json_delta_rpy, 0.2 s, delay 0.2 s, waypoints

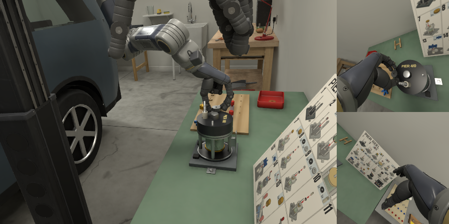R 369 -393 1248, 0 0 -100, 100 0 0, 96, tips 15 -12 123, 21 106 124, 4 106 125, -13 107 122, -28 104 102. L 449 23 992, 0 -1 -100, -95 -31 0, 28, tips 15 -25 124, 24 -68 125, 7 -68 125, -10 -40 61, -22 -40 57. Base. Camera 387 -644 1288, -11 90 -42, 99 8 -8

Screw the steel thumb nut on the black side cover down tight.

{"right": {"position": {"x": -0.4, "y": -0.1, "z": 0.0}, "rotation": {"roll": 0.0, "pitch": -0.1, "yaw": 0.0}}, "left": {"position": {"x": 0.5, "y": -2.0, "z": 1.1}, "rotation": {"roll": 0.2, "pitch": -0.4, "yaw": 38.8}, "grip": 0.29, "thumb": {"thumb_x": -0.2, "thumb_y": -0.2, "thumb_z": 0.0}, "index": {"index_x": 0.0, "index_y": -0.2, "index_z": 0.0}, "middle": {"middle_x": 0.0, "middle_y": 0.0, "middle_z": 0.1}, "ring": {"ring_x": 0.0, "ring_y": -1.1, "ring_z": 3.7}, "little": {"little_x": 0.1, "little_y": -0.1, "little_z": 1.5}}, "base": {"forward": 0.0, "left": -0.5, "turn_left": 0.0}}
